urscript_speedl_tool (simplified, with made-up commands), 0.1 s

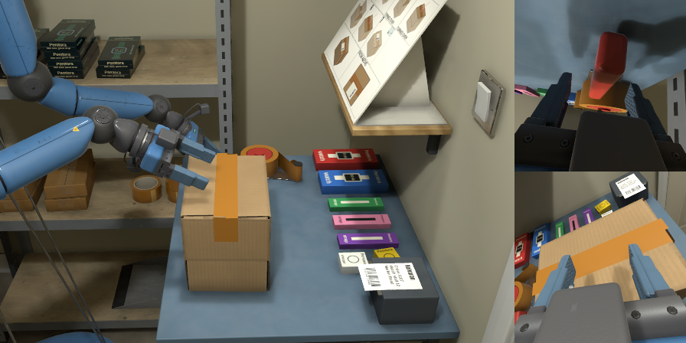R -104 588 956, 90 44 -1, -11 19 -98, 70. L -112 786 1321, 68 73 2, -4 0 100, 70. Base. Camera 834, 0 53 85, 100 -1 0

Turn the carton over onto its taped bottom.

right: speedl(in_tool([0.099, 0.151, 0.028, -0.27, -0.92, 0.97]), a=5)
right: rq_move(65)
left: speedl(in_tool([-0.051, -0.056, -0.080, 0.47, -0.02, 0.43]), a=5)
left: rq_move(64)
set_base([0.000, 0.000, 0.00])
